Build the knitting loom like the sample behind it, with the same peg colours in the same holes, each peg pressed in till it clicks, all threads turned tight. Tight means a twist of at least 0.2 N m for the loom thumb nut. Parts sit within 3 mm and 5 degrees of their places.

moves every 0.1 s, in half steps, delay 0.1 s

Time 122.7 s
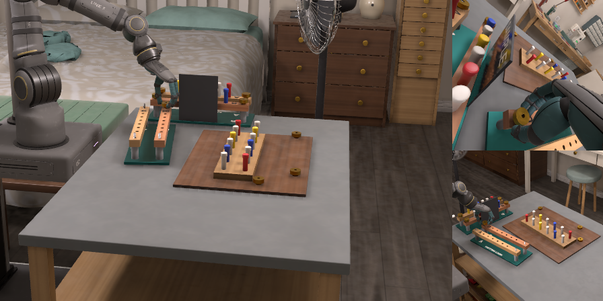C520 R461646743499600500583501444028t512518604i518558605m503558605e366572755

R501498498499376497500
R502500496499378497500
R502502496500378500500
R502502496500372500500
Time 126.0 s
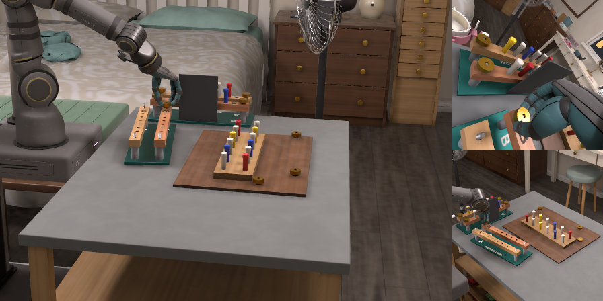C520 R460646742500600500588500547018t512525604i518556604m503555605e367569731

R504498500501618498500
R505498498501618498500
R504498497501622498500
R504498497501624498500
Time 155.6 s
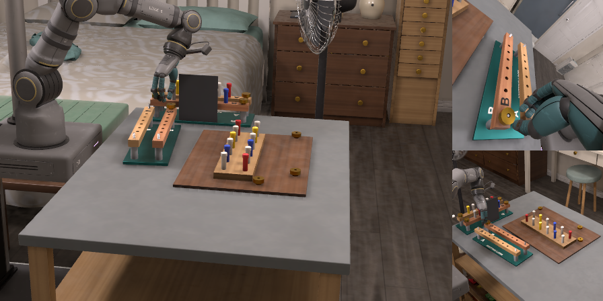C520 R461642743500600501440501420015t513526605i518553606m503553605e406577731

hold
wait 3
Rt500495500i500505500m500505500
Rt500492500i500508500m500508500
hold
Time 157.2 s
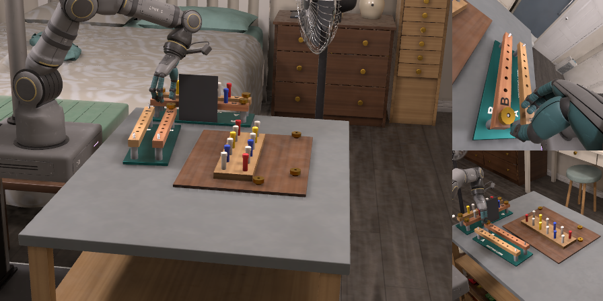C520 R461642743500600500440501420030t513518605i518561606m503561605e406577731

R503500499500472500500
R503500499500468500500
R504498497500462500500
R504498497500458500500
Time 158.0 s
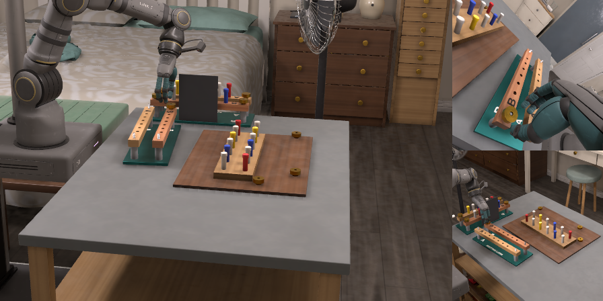C520 R462642743500600501474501404030t513518605i518561606m503561605e400573733

R504498497500454500500
R504498497500452500500
R504498497500452500500
R504500497500452500500
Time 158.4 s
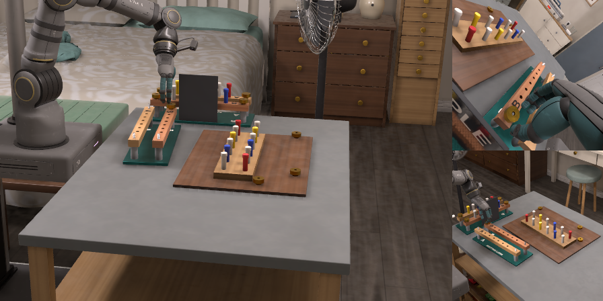C520 R462642743500600500500500400030t513518605i518561606m503561605e392571735

R504500497500452500500
R505500498500454500500
R505500498501454498500
R504498495501454498500
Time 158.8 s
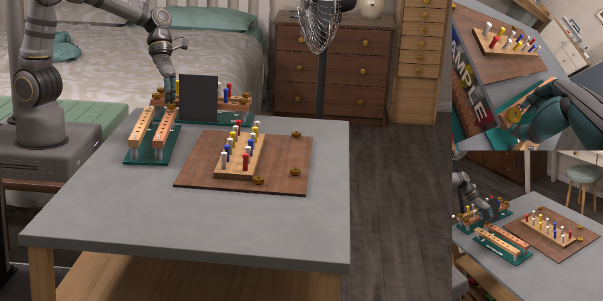C520 R463643742500600500528500404030t513518605i518561606m503561605e384569739

R504498495500452500500
R504498497500452500500
R505500498502452501500
R505500498500452500500
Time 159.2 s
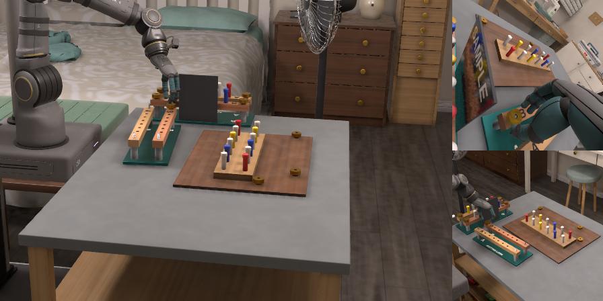C520 R463642742500600500552500415030t513518605i518561606m503561605e376569744

R505500498500454500500
R504498497500456500500
R504498497500462500500
R504498497501470498500
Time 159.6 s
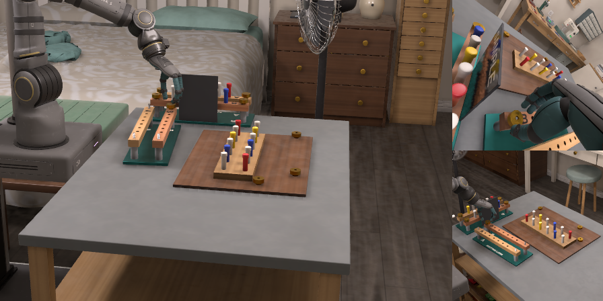C520 R464642742500600500573500432030t513518605i518561606m503561605e370570746

R504500497501474498500
R504500497500478500500
R501500498500484500500
hold
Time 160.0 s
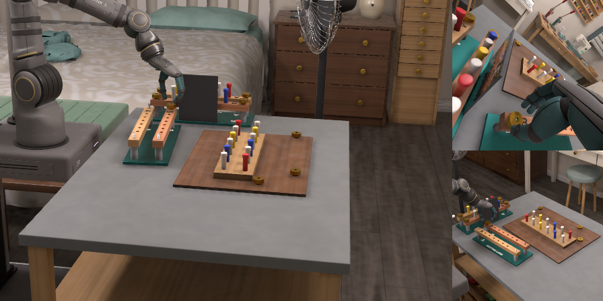C520 R464642742500600500583500445030t513518605i518561606m503561605e367570746

R501500498
hold
hold
hold
R501504498
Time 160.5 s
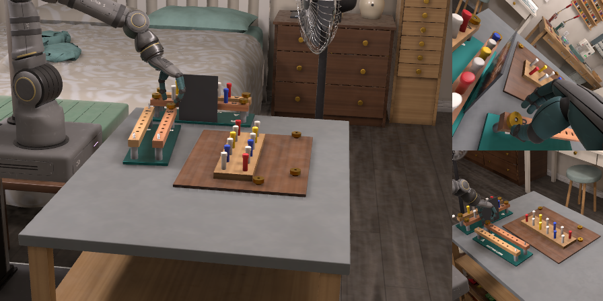C520 R464642742500600500585500448030t513518605i518561606m503561605e367570746

R500514500
R500524500
R500524500
R501520498502500501500
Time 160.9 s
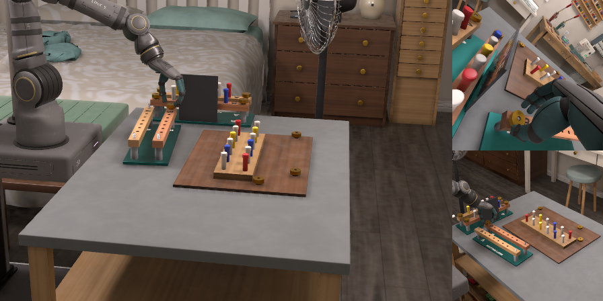C520 R464645742500600500585500448030t513518605i518561606m503561605e367570746

hold
hold
hold
hold
R501500498499484502500t500501500i500499500m500499500
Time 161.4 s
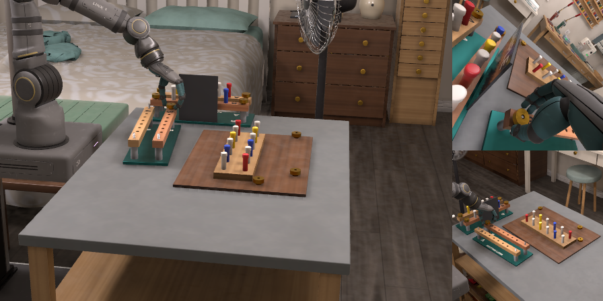C520 R464647742500600501585501448030t513518605i518561606m503561605e368570745

R501500498499466502500
R500500500500436500500
R500500500500414500500
R500500500501398498500
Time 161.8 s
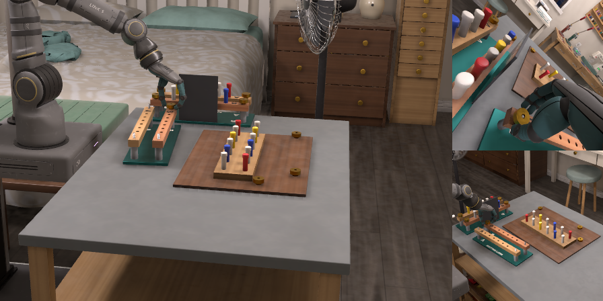C520 R464647742499600501595501468029t513519605i518560606m503560605e367570744

R501500498501392498500
R502500496501390498500
R502500496501390498500
R504498497501396498500
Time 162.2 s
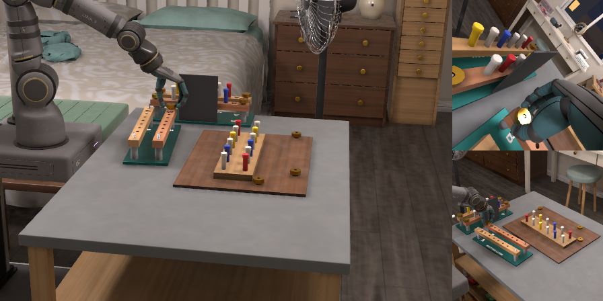C520 R464647742498600500596502527028t513519605i518560606m503560605e367569734

R504498497502408496500
R504498497502436496500
hold
hold
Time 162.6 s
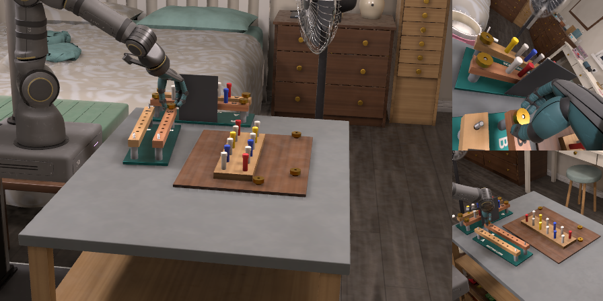C520 R464647742499600501573500568028t513519605i518560606m503560605e376569732

hold
hold
hold
R500500500500514500500t500505500i500493500m500495500
R498500499498534499500
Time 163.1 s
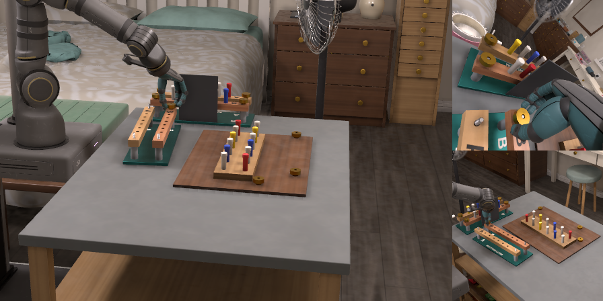C520 R464647742499600501572500570028t513519605i518560606m503560605e377569732

R498500499498564499500t500505500m500495500
R498500499498590499500t500502499i500497499m501500500
R501498498500606500500t501505498i500494498m500499499
R501498498501610498500t501509498i499491497m500498499
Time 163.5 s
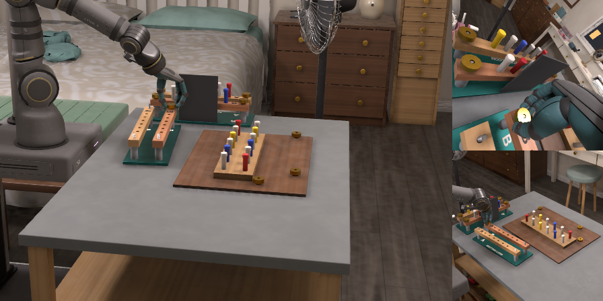C520 R464647742499600500592501540021t512523604i518556606m504557605e371569731

R504498497501608498500t502511497i499489497m500496498
R504498497499610497500t502512496i499489496m500495498e491504578
R503498495499610497500t502513496i499488496
R502498492499594497500i499490497m500494498
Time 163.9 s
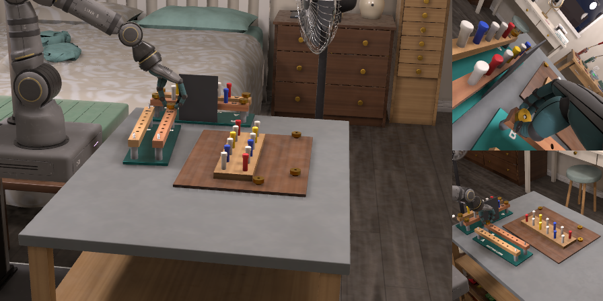C520 R464647742499600501598501480018t511525604i519553605m503557605e366569740

R499500497500486500500t505513496
R499500497
hold
hold
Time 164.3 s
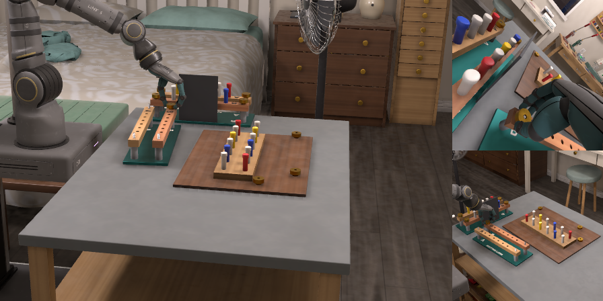C520 R464647742499600501596501473017t512525604i519553605m503556605e366570744

hold
R500498496500492500500t502510498i499492498m501496499
R499496493501484498500t501503499i500497499m500499499
R499496493501470498500t500499500i500501500m500501500
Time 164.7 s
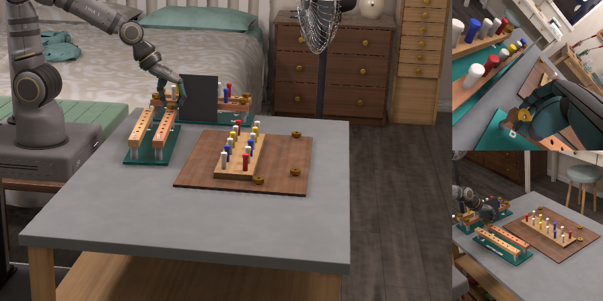C520 R464647742500600500598500480018t513525604i519554606m503556605e366570742

R501498494500456500500t499499500i500501500m500502500
R500498496500446500500t499498500i500501500m500502500
R502500496500442500500t499498500i500501500m500503500
R501500498500448500500t499498500i500502500m500501500
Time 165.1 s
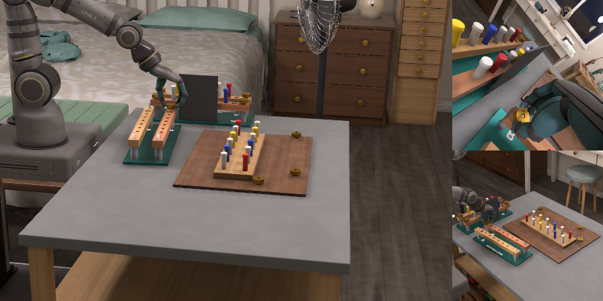C520 R464647742500600500600500504023t514522604i519557606m503558605e366569738

R501500498500458500500i500501499
R501500498500472500500
hold
hold
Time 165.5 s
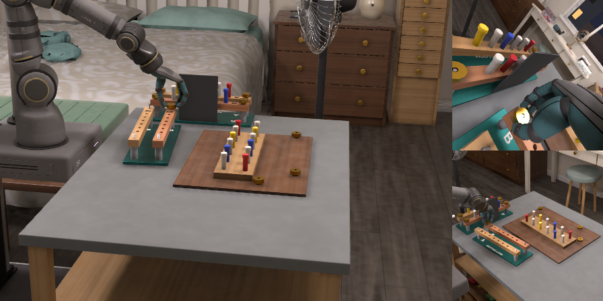C520 R464647741500600500596500527025t513521604i519558605m503559605e367569733

hold
hold
R500500500500506500500t500502500i498499500m500498500
R502502501500514500500t500507500i498493500m500492500
R502502501500526500500t500503500i499497500m500499500
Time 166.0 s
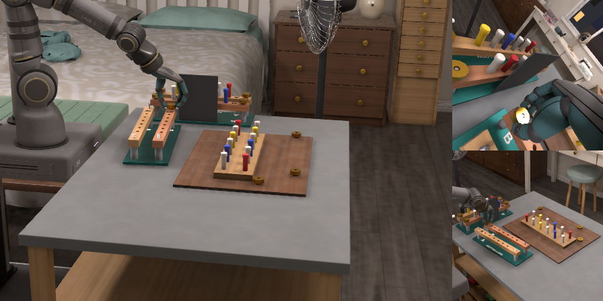C520 R464647741500600500596500527025t513521604i519558605m503558605e368569733

R500502500500536500500t501512497i499493498m500498499
R501500498500542500500t503524491i499486495m501496497
R501500498500546500500t504531486i499481492m501492496
R503500499500546500500t506529487
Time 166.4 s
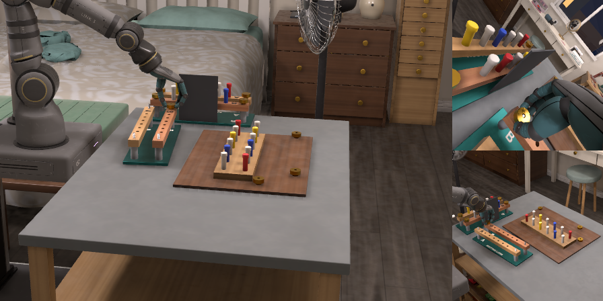C520 R464647742500600500599500511018t511525604i518556605m503555604e366569736

R503500499500546500500t507530487i499479492m500490497
R501500498500546500500t509529487
R502500496500548500500t511530486
R500500496500548500500t513530486i499482493
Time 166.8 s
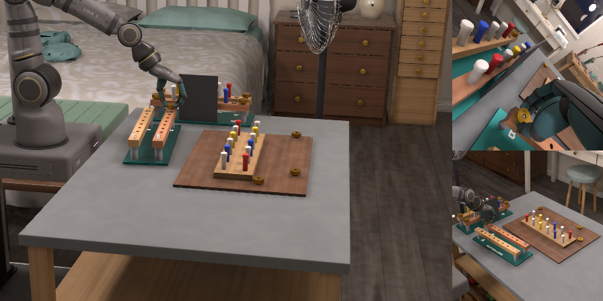C520 R464647742500600500599500485016t506526603i518554605m504555604e366570741

R500500496500546500500
R500500496502538501500t515530486
R501498498502530501500
R501498498500522500500t516530486i496481492
